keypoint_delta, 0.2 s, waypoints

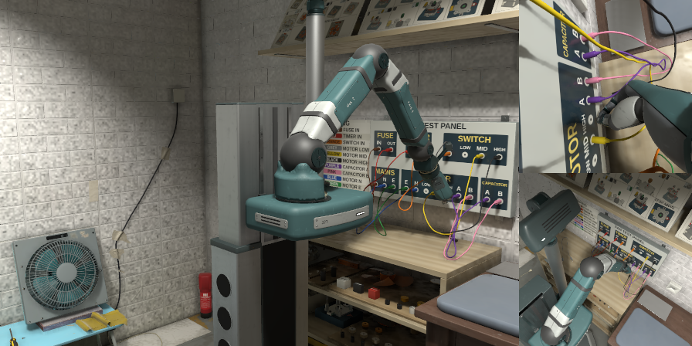R 626 292 1563, 40 36 84, 28 83 -49, 0, tips 15 45 124, 17 55 125, 6 44 71. Base. Camera 457, 0 14 99, 100 1 0

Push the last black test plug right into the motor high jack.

R462499468497494504502508496t500483500i499510500m500499502 B501500500
